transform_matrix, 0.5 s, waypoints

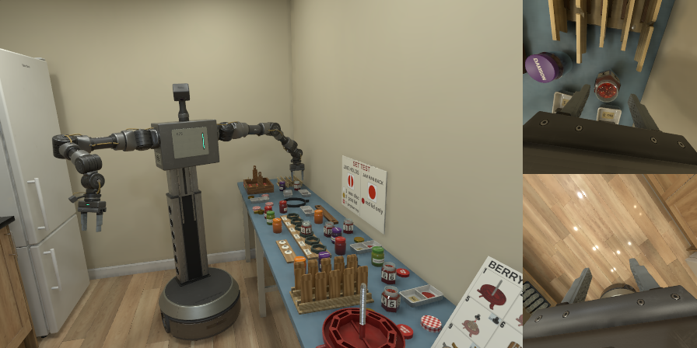R 416 -587 194, 17 -19 -97, -75 -66 0, 68. L 33 875 92, 0 1 -100, 46 89 1, 68. Base. Camera 1891 -614 692, -83 51 -22, 54 84 -5
right matrix: 0.639 -0.749 0.172 0.416 -0.725 -0.662 -0.190 -0.587 0.256 -0.004 -0.967 0.194; gripper: 0.068
left matrix: -0.886 0.464 0.000 0.033 0.464 0.886 0.013 0.875 0.006 0.012 -1.000 0.092; gripper: 0.068
base: 0.000 0.000 0.000

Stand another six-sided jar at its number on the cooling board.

right matrix: 0.639 -0.749 0.172 0.416 -0.725 -0.662 -0.190 -0.587 0.256 -0.003 -0.967 0.193
left matrix: -0.877 0.481 0.002 0.033 0.481 0.877 0.000 0.868 -0.001 0.001 -1.000 0.048
